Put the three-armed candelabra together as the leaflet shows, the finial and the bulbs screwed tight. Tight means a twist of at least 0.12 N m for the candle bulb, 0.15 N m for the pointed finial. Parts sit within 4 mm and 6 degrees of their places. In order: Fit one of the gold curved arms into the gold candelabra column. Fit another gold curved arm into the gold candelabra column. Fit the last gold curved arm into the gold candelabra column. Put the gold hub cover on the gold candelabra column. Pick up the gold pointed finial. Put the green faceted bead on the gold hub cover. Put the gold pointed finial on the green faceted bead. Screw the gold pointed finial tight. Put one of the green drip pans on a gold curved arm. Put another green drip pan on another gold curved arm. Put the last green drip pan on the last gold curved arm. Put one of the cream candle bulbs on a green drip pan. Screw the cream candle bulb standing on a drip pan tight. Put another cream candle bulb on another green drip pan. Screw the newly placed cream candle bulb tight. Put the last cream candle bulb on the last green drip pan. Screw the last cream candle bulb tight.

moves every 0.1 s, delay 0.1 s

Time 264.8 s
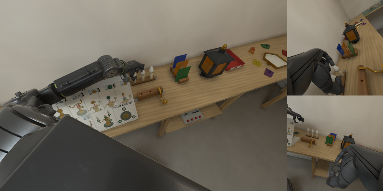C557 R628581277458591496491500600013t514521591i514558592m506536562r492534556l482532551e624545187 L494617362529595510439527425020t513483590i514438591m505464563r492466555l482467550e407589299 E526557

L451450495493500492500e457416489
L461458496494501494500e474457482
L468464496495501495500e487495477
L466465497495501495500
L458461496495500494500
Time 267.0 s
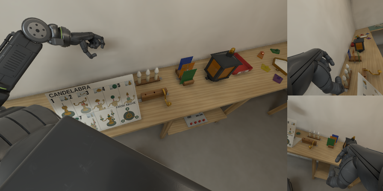C557 R628581277458591496491500600013t514521591i514558592m506536562r492534556l482532551e625545190 L457581358548588495444526421020t513483590i514438591m505464563r492466555l482467550e389575280 E526557

B512497565
B513496571
B514496576
B515496579
B516496580
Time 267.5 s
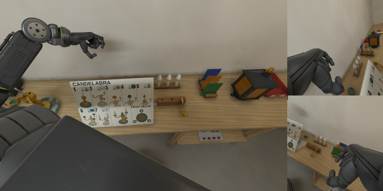C557 R628581277458591496491500600013t514521591i514558592m506536562r492534556l482532551e624545187 L457581358548588495444526421020t513483590i514438591m505464563r492466555l482467550e389575281 E526557

B515496579
B515496576
B514496572
L498499498 B513497567
B511497560
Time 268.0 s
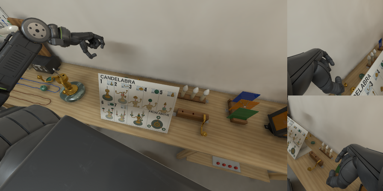C557 R628581277458591496491500600013t514521591i514558592m506536562r492534556l482532551e624545187 L457581358548588495444526421020t513483590i514438591m505464563r492466555l482467550e389575281 E526557

B509497551
B507498540
B506498529
B504499518
hold
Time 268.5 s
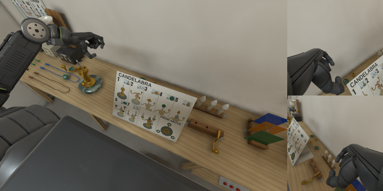C557 R628581277458591496491500600013t514521591i514558592m506536562r492534556l482532551e624545186 L456581358548588495444526421020t513483590i514438591m505464563r492466555l482467550e389575281 E526557

hold
hold
hold
hold
hold
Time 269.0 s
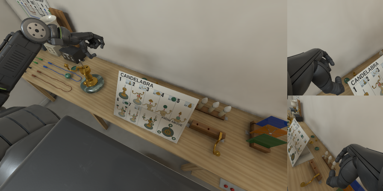C557 R628581277458591496491500600013t514521591i514558592m506536562r492534556l482532551e624545187 L456581358548588495444526421020t513483590i514438591m505464563r492466555l482467550e389575281 E526557

R497506500501497498500
R494514501501493495500
R489525503502489492500
R486534505504484489500
R482544506506480486500
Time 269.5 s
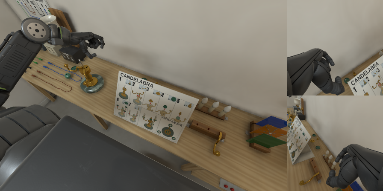C557 R627585278462592495485500599013t514521591i514558592m506536562r492534556l482532551e625545188 L456581358548588495444526421020t513483590i514438591m505464563r492466555l482467550e389575281 E526557

R480552507507476483500
R477557508508474482500
R476560507510473482500
R476561507512473483500
R476562506513472483500
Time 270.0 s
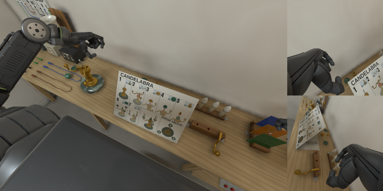C557 R620606281485599496454497589013t514521591i514558592m506536562r492534556l482532551e626550192 L456581358548588495444526421020t513483590i514438591m505464563r492466555l482467550e389575281 E526557

R477562507514472484500
R477562506515472485500
R478561506516473487500
R479560505517474488500
R481554505516476490500e497528516
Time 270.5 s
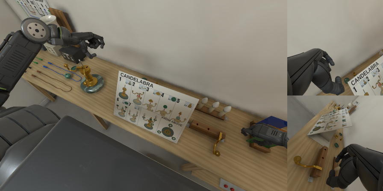C557 R612632285505599514423495564013t514521591i514558592m506536562r492534556l482532551e627559199 L456581358548588495444526421020t513483590i514438591m505464563r492466555l482467550e389575281 E526557

R484547503514479492500e496526515
R487536502511484494500e496521512
R491527501508488495500
R494516500505493497500
hold
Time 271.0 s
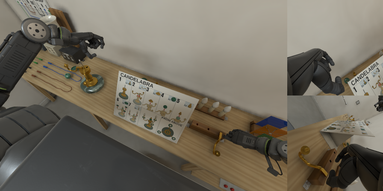C557 R606650287508594533408494539013t514521591i514558592m506536562r492534556l482532551e625569204 L456581358548588495444526421020t513483590i514438591m505464563r492466555l482467550e389575281 E526557

hold
hold
hold
R499505503
R499510507501499501500
R498518511
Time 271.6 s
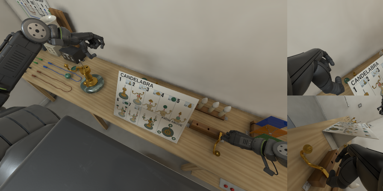C557 R605652287509593536407495536013t514521591i514558592m506536562r492534556l482532551e625571205 L456581358548588495444526421020t513483590i514438591m505464563r492466555l482467550e389575281 E526557

R498522514501499501500
R499525514
R499525512
R500523509
R500519508
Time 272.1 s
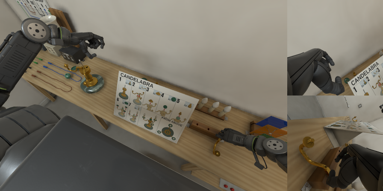C557 R604661293507593536406493535013t514521591i514558592m506536562r492534556l482532551e622579211 L456581358548588495444526421020t513483590i514438591m505464563r492466555l482467550e389575281 E526557

R501516506
R501513504
hold
R500504501
hold
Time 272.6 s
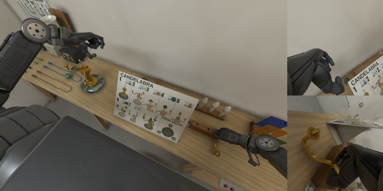C557 R605668296507593537406493535013t514521591i514558592m506536562r492534556l482532551e620584215 L456581358548588495444526421020t513483590i514438591m505464563r492466555l482467550e389575281 E526557

hold
hold
R500500499t500503500i500497500
R501500498t500505500i500495500
hold
